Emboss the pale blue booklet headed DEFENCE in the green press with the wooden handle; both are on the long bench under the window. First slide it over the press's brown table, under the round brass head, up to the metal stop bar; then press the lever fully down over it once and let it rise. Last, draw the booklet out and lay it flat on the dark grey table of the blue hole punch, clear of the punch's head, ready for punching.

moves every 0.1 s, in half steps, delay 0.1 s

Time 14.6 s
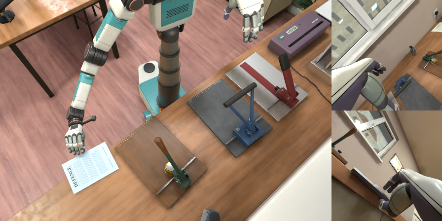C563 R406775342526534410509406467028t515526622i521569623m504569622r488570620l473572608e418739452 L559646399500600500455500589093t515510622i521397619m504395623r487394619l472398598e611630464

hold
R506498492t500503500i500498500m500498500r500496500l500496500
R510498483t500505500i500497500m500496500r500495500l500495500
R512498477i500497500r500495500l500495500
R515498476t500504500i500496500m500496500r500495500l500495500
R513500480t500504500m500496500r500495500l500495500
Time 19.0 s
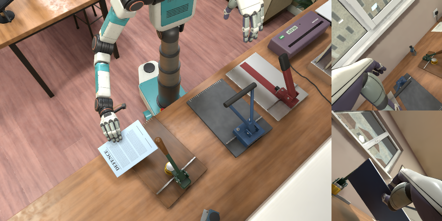C563 R456751349540527412511404475000t515543620i516558621m503556622r488554618l472554607e423745473 L559646399500600500455500589093t515510622i521397619m504395623r487394619l472398598e611630464

R585504530503492502500
R565514523509494504500
R544526515514496508500i503480493r500499500
R522534507516498509500
R509534502518498509500
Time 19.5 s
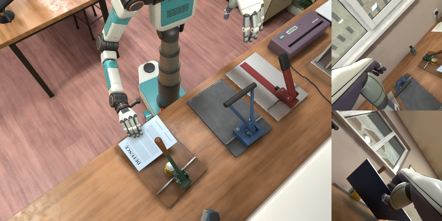C563 R474755355543536417517407468000t516542621i523556622m503556622r488555619l472555607e427747477 L559646399500600500455500589093t515510622i521397619m504395623r487394619l472398598e611630464

R501526498515500506500t500525487i495488495m501492496r500496499l501499500
R500516500511500506500t500526486i495491497
R499508502
Ri499488496r501495498l500499500
hold
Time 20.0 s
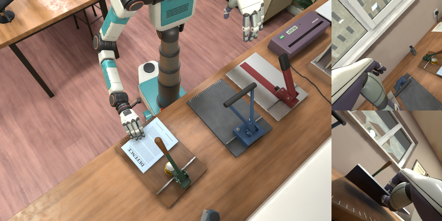C563 R475761355541547422522412459000t515540621i522554621m503555622r487555620l473554607e424746476 L559646399500600500454500589093t515510622i521397619m504395623r487394619l472398598e611630464

hold
R498500499506500502500t501520490i498491497m501494498r500497499
R498500499511500506500t500507497i499497499m500498499r500499500
R501500498514500508500t500499500i500501500m500501500r500501500
R503502500516500509500l500501500
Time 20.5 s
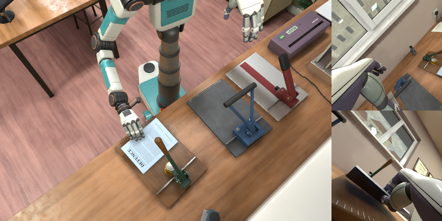C563 R475762354540552424524415454002t515538622i522554621m503556622r487556620l473554607e422745476 L558646399500600500455500589093t515510622i521397619m504395623r487394619l472398598e611630464

R501502498517500507500m500501500r500501500l500502500
R501500498517500507500t500501499i500501500r500501500l500502500
R501500498516500509500t500499499i500503501m500503500r500503500l500504501
R501502498516500509500t500495499i500507502m500508500r501503499l500506501
R501502498516500509500t500491499i500511501m500510499r500507499l500509501
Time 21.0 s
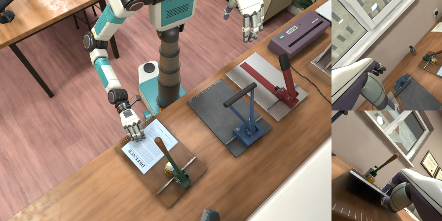C563 R475763354534567435531426440010t515534622i522559622m503561622r488559619l473558608e413738471 L559647399500600500455500589093t515510622i521397619m504395623r487394619l472398598e611631464

R500500497516500509500t500487499i499512501m500512500r500508500l499512500
R501500496517500507500t501485499i499511500m500511500r500509500l499513500
R502500497517500507500t501484499i499510499m501511501r500511500l501510499
R501500496516500509500t501484499i500510499m501511500r500511500l500511499
R501500496516500509500t500488500i500507500m500506501r500510500l500508499e471462459
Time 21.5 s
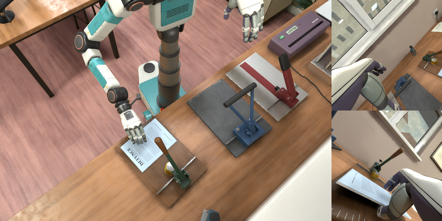C563 R475764353529578445536438431046t516515620i521575623m504577623r488572619l473574608e407732464 L559646399500600500455500589093t515510622i521397619m504395623r487394619l472398598e611631464

R501502496516500509500t500492500l499506499
R501504496516500509500t500495500m500499500
R500504497517500507500t499495500 L498498503
R502504497517500507500t498496500
R505504494516498509500t498497500
